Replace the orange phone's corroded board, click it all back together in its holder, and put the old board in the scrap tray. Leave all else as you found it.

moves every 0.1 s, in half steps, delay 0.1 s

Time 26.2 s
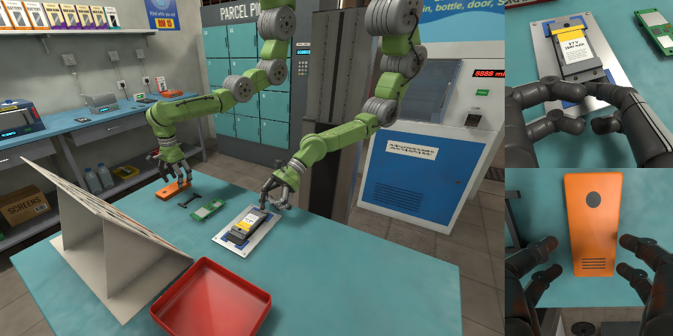C529 R423618440500600499418500558063t518461646i518540646m482539646r482461646e485546486 L502621399433557453443500582000t500500647i518489608m482489608r482511609e612568462

R579484432495500504500t500498501i500504501m500504501r500496501e540506487
R582490429496500501500
R582490429494500502500t500498500
R579492432494500502500r500499500
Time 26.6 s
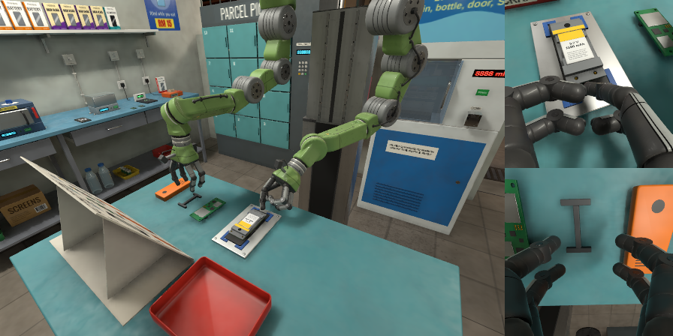C529 R439614425497600496418500558060t518462647i518537647m482537647r482462647e494547484 L503621399432557453443500582000t500500647i518489608m482489608r482511609e612568462

R579490432494500502500
R580490433495500504500
R582490432495500504500
R580492431494500502500
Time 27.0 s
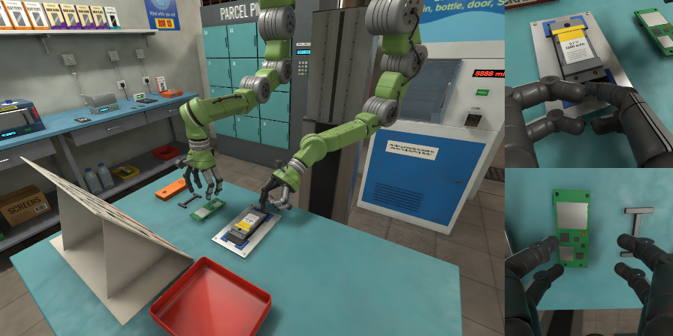C529 R456612410494600493418499558061t518461647i518539647m482539647r482461647e501546480 L502621399433557453443500582000t500500647i518489608m482489608r482511609e612568462

R579490432494500502500
R579490432494500502500
R579490432494500502500e525496463 Le499498498
R577490433494500502500
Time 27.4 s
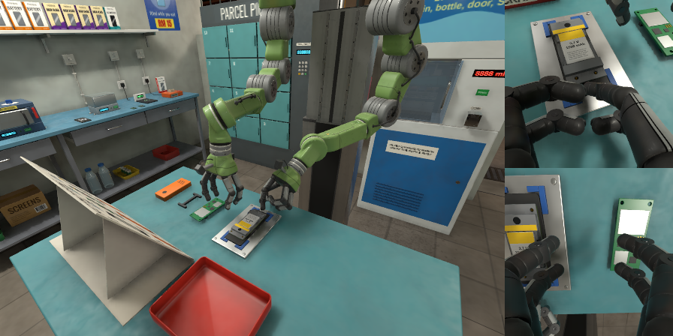C529 R472610395492599490419499558061t518461647i518539647m482539647r482461647e507544473 L503621399433557453443500582000t500500647i518489608m482489608r482511609e612568462

R572490440494500502500
R554492456
R533496474
R513498490498500501500
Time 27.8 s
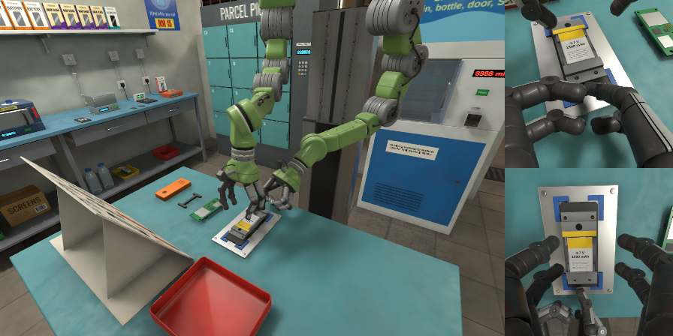C529 R487609382490599487419500558061t518461647i518539647m482539647r482461647e511542466 L503621399432557453443500582000t500500647i518489608m482489608r482511609e612567462

hold
hold
hold
R511516517508500494500 L498502501
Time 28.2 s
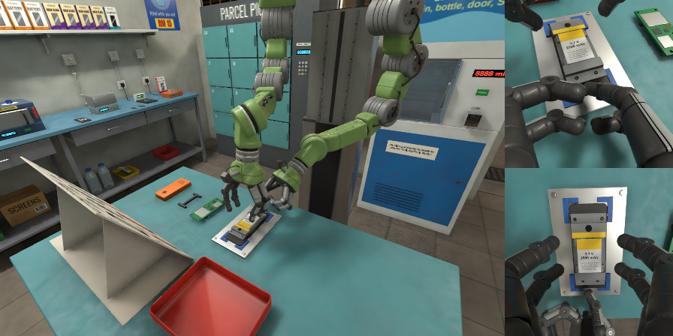C529 R488609381489598486419499558061t518461647i518539647m482539647r482461647e512542465 L503621399432557453443500582000t500500647i518489608m482489608r482511609e612567462

R520536530517500487500 L496504498
R520546533519500485500 L497504500
R516546528516500488500 L500502500
R511540517510500493500
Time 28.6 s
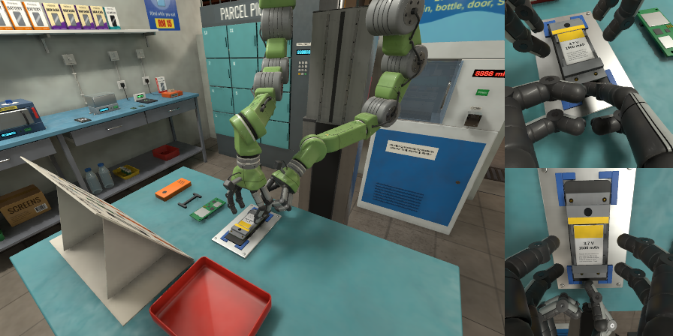C529 R492615385497600495419500558061t518461647i518539647m482539647r482461647e511541463 L502622398432557453443500582000t500500647i518489608m482489608r482511609e611568461

R503530508
R501518504
hold
hold
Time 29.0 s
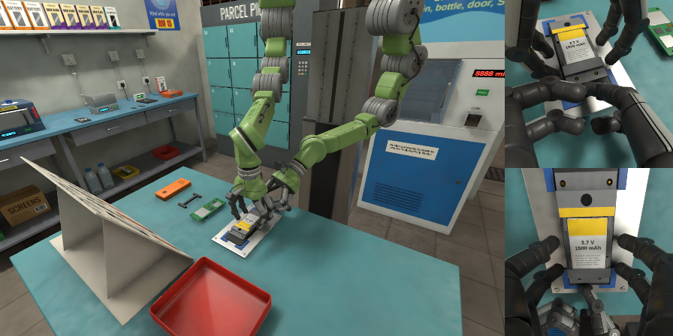C529 R493622388500600500419500558061t518461647i518539647m482539647r482461647e511542461 L502622398432557453443500582000t500500647i518489608m482489608r482511609e612568461

Rt500503500i500497500m500497500r500503500
Rt500505500i500495500m500495500r500505500
Rt500505500i500495500m500495500r500505500
Rt500505500i500495500m500495500r500505500
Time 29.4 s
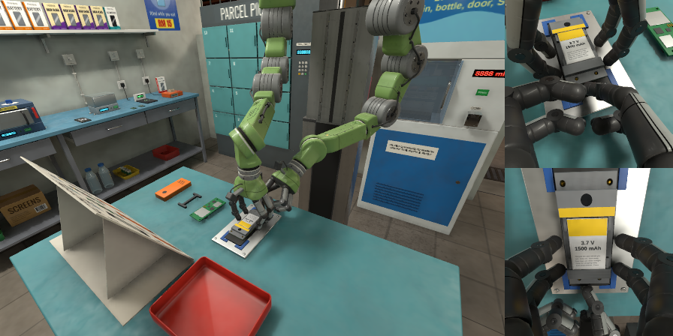C529 R493622387500600500419500558055t518465647i518535647m482535647r482464647e511542461 L502622398432557453443500582000t500500647i518489608m482489608r482511609e612568461

Rt500505500i500495500m500495500r500505500
Rt500506499i500491498m500491498r500509498
Rt500514496i500479494m500479494r500520494
Rt500520494i500471490m500471490r500529490
Rt500514497i500480495m500480495r500520495
R501498502t500513497r500519495
Ri500481495
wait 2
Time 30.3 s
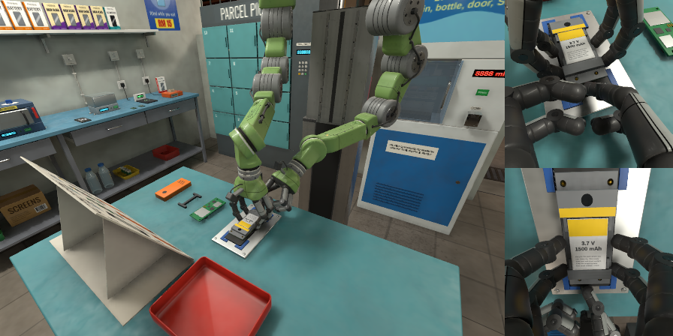C529 R493623387500600500419500558047t518469646i518531646m482531646r482469646e511542461 L502622398432557453443500582000t500500647i518489608m482489608r482511609e612568461

hold
L500502503
L500506503
R500496503503500498500
R500494503505500496500 L501500502
R501494502505500496500
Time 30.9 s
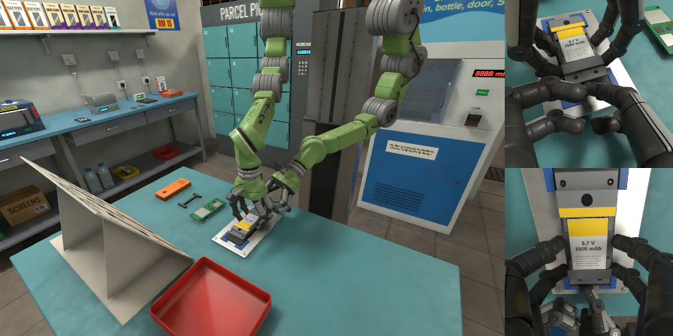C529 R493622387500600501419500558047t518469646i518531646m482531646r482469646e510542460 L502623398432557453443500582000t500500647i518489608m482489608r482511609e611568461

R501492502503500498500 Lt500499500
R500492503 Lt499499500
R500486503498500501500
R500472503495500504500
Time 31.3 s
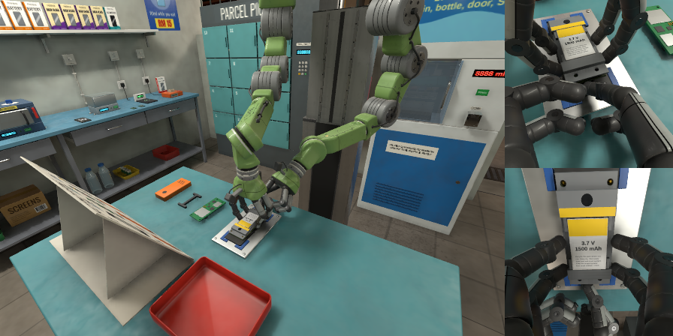C529 R493621387502600503419500558047t518469646i518531646m482531646r482469646e510540459 L502623398432557453443500582000t501500647i518489608m482489608r482511609e611568461

R502462503494500505500 L501498502
R502472503 L504484505
L509466511
L517452525
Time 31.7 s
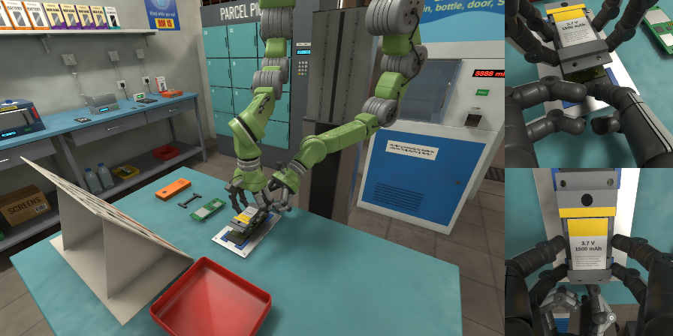C529 R493616388500600500419500558047t518469646i518531646m482531646r482469646e511540462 L502622399432557453443500582000t500499647i518489608m482489608r482511609e612567461

L522450536
L524458535
L517470525
L508484514
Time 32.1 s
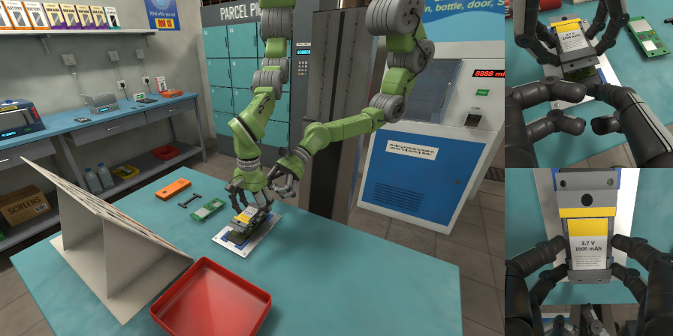C529 R493616387500600500419500558047t518469646i518531646m482531646r482469646e511540462 L507612404433557453443500582000t500499647i518489608m482489608r482511609e619564464

R498498501
hold
hold
Lt501501500m500500501
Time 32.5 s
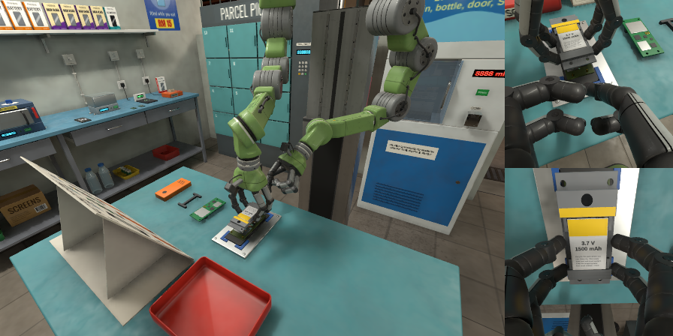C529 R493615387500600500419500558047t518469646i518531646m482531646r482469646e511540462 L508610406433557453443500582000t500499647i518489608m482489608r482511609e621564464

Lt503511504i500497511m500497512r500504511
Lt507533508i500480531m500480531r500520531
Lt512554504i500454537m500454536r500546536
Lt512557497i500445524m500445524r500555524
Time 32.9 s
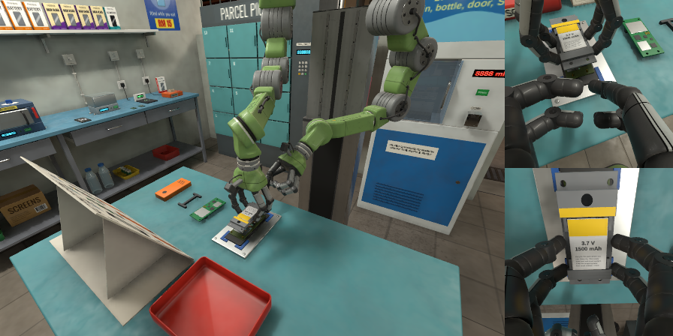C529 R493615387500600500419500558047t518469646i518531646m482531646r482469646e511540462 L508610406432557453443500582014t503514652i518484623m482484624r482516624e621564464

Lt508536494i500462507m500462507r500538507
Lt506520494i500480499m500480499r500520499
Lt504508497
Li500496499r500504499
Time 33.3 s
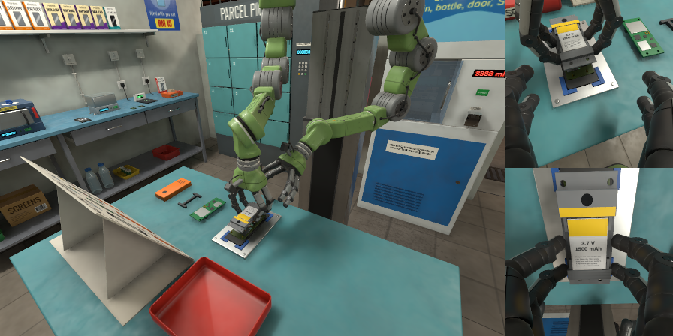C529 R493615387500600500419500558047t518469646i518531646m482531646r482469646e511540462 L508610406432557453443500582123t516570649i518430647m482430647r482570647e621564464

R498498504 Lt501498499i500502500m500503500r500498500
R482498516 Lt501491500i500509500m500509500r500491500
R460498530 Lt500488500i500511500m500511500r500489500
R437498546 Lt500490499i500510499m500510499r500490499
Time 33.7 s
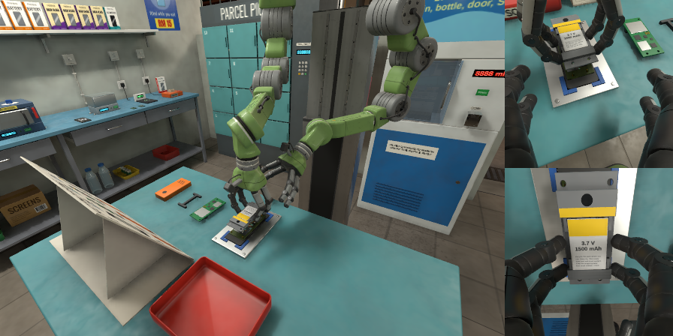C529 R492615389500600500419500558047t518469646i518531646m482531646r482469646e510540463 L508610406432557453443500582122t518569647i518431647m482431647r482569647e621564464

R421498558e475518542 Lt500493499i500510499m500510499r500490499
R415500563498500501500e473520544 Lt500495500i500511500m500511500r500489500
R412500565e473514541 Lt500495500i500512500m500512500r500488500
R413498564e473508534 Lt500494500i500512499m500512499r500488499
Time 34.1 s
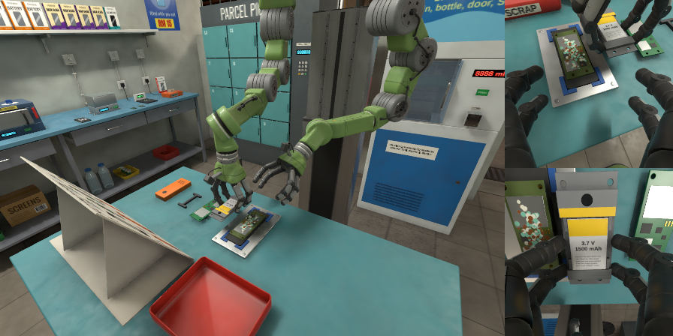C529 R476615399500600499419500558047t518469646i518531646m482531646r482469646e505544471 L508610406432557453443500582096t518557647i518445646m482445646r482555647e621564464

R413498564e473508531 L500500500502500499500t500493500i500512494m500512494r500488494
R415498563e471508528 L490498487506494495500t500492500i500513488m500512488r500488488
R416500562 L479496476510488490500t500491498i500505493m500505493r500495493
R416504562498500501500e483500511 L471498469512486486500t500491494i500504493m500504493r500496493e440510475
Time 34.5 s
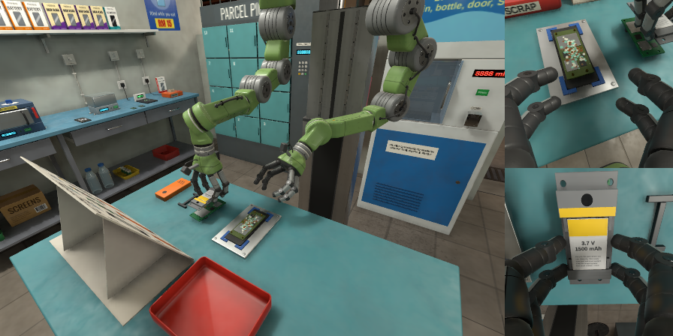C529 R457615413500600499419501558047t518469646i518531646m482531646r482469646e499546478 L507610405434559454442499582071t518549647i518462640m482462640r482538640e619564464

R421508558e470506520 L470496465513484485500t500491491i500502496m500503496r500497496e462506484
R446526541e483506511 L473496465516482485500r500497496e430500471
R473542521 L472496466515482483500t500496494i500501498m500501498
R492542509 L470496465515484483500t500497495
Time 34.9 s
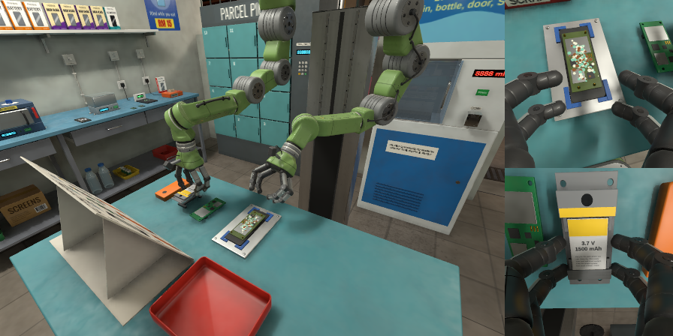C529 R442618424500600498419501558047t518469646i518531646m482531646r482469646e494546482 L501610398446570453433498574054t518537638i518466633m482467633r482533633e606565458

R500528503t500510498i500486497m500485497r500514497 L473496465516484485500t500498500i500503499m500503499r500497499
R503514500t500503499i500495499m500495499r500505499 L473494465516484485500t500497501i500507498m500507498r500493498
Rt500499500i500501500m500501500r500499500 L474496467513484485500t500499498i500499500m500499500r500501500
Rt500499500i500501500m500501500r500499500 L476496468512486486500
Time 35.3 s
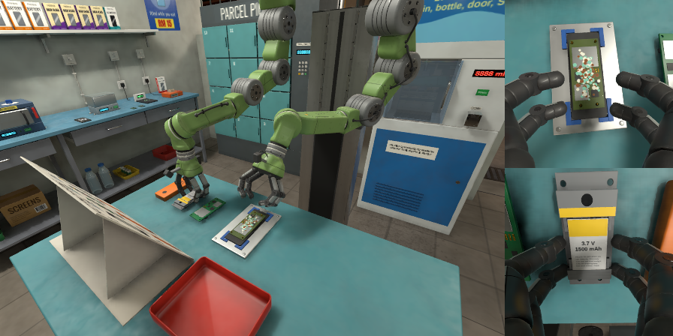C529 R440625425500600498419501558047t518468646i518532646m482532646r482468646e492548482 L495611390460580456424498565048t518534636i518469632m482470632r482530632e590562451

Rt500499500i500502500m500502500r500499500 L479496473511488489500
Rt500498500i500502500m500502500r500498500 L488496484508492494500
Rt500494500i500505500m500505500r500494500e499508498 Le485492491
Rt500495500r500495500
